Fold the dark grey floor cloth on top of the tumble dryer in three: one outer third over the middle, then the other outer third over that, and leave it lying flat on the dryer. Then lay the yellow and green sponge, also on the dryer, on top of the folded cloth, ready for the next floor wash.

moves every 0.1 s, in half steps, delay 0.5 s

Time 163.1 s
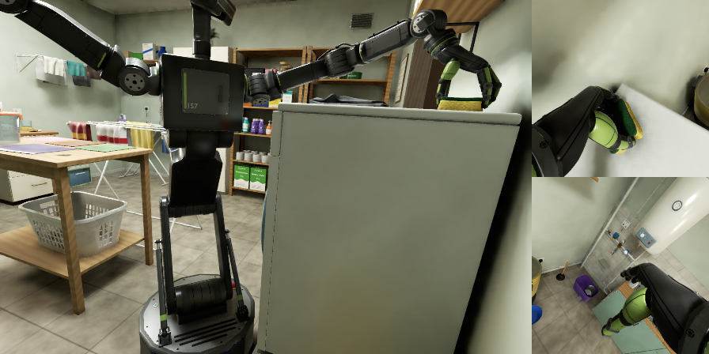C514 R400427393502597476509476403096t515488623i521606624m504606625r487607622l472604602e340438428 L619487413501600499427502569071t516494625i521408626m504407625r487408621l473409609e564453496

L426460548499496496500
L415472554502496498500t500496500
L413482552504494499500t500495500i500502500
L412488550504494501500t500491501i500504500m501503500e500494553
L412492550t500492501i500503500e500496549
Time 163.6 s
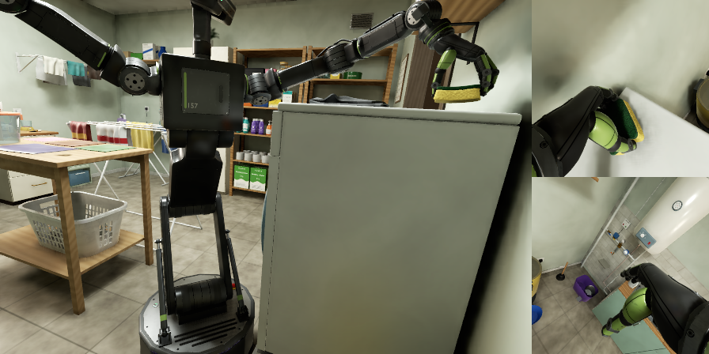C514 R400427393502597476509476403096t515488623i521606624m504606625r487607622l472604602e340438428 L617481414504600497427505568078t516499625i521406625m503407625r487410621l473410609e563449499

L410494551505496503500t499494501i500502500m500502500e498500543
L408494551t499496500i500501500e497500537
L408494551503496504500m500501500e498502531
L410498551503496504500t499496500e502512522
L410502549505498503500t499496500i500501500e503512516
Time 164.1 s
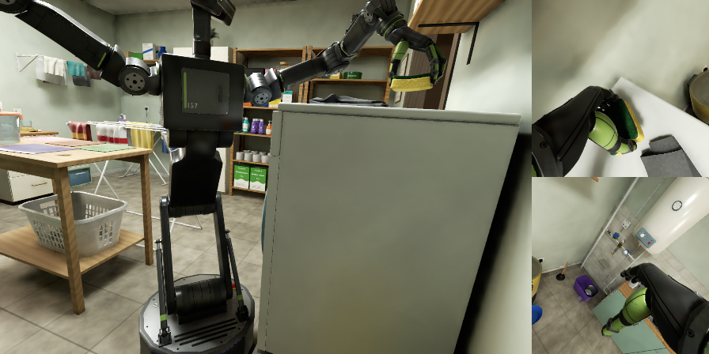C514 R400427393503597476509476403096t515488623i521606624m504606625r487607622l472604602e340438428 L595474427507600498424507565079t516500624i521406626m504407625r487410621l473410609e565446518

L421508544505498503500
L441514532
L465518519t500496501i500501500
L485510509
hold
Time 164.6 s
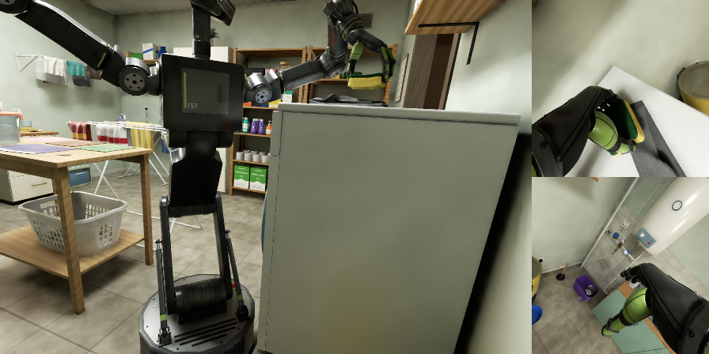C514 R400427393503597476509476403096t515488623i521606624m504606625r487607622l472604602e340438428 L568474442505600500421504562079t516501624i521406625m504407625r487410621l473410609e565448529

hold
Lt499494500
Lt499493500
hold
L496502501
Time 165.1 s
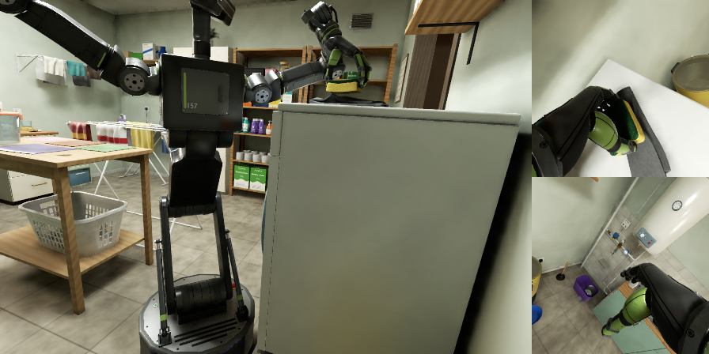C514 R400427393503597476509476403096t515488623i521606624m504606625r487607622l472604602e341438428 L557477448504600501421503561080t516502624i521406625m504407625r487410621l473410609e565449531

L496508499t499495501
L498510498t499496501
L498508498
L498508500
L498508500
